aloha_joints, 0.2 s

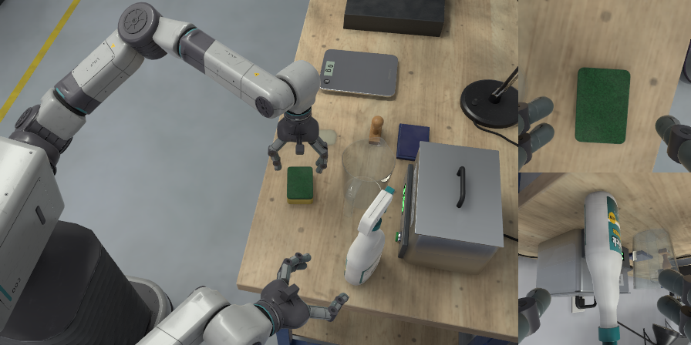R joints 123 29 -103 89 104 -27 -87, 794 30 167, 49 71 -50, -82 57 1, 84, tips 0 -51 145, 12 50 147, -12 50 147. L joints -39 135 59 82 122 -83 41, 696 327 110, 4 -17 -98, -98 -19 0, 80, tips 0 49 145, 12 -48 147, -12 -48 147. Torso joints 152. Camera 823 -328 1070, -19 53 -83, 97 22 -8
[-0.688, 2.364, 1.027, 1.438, 2.138, -1.440, 0.714, 0.63, 0.000, 0.049, 0.145, 0.012, -0.048, 0.147, -0.012, -0.048, 0.147, 2.153, 0.512, -1.799, 1.545, 1.813, -0.471, -1.517, 0.66, 0.000, -0.051, 0.145, 0.012, 0.050, 0.147, -0.012, 0.050, 0.147, 0.152]

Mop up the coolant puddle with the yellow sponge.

[-0.688, 2.363, 1.027, 1.440, 2.137, -1.438, 0.715, 0.63, 0.000, 0.049, 0.145, 0.012, -0.047, 0.147, -0.012, -0.048, 0.147, 2.149, 0.508, -1.795, 1.537, 1.816, -0.473, -1.523, 0.67, 0.000, -0.051, 0.145, 0.012, 0.050, 0.147, -0.012, 0.050, 0.147, 0.152]
